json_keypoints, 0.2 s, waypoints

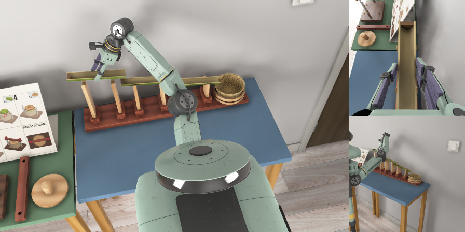R 788 283 302, 0 56 -83, 100 0 0, 43. Base. Camera -315 126 1341, 61 -8 -79, -19 -98 -5
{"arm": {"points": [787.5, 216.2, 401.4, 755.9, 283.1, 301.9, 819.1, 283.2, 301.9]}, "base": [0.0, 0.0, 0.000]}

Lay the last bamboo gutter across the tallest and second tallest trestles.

{"arm": {"points": [786.6, 215.8, 393.4, 757.8, 282.7, 293.9, 815.4, 282.8, 293.9]}}
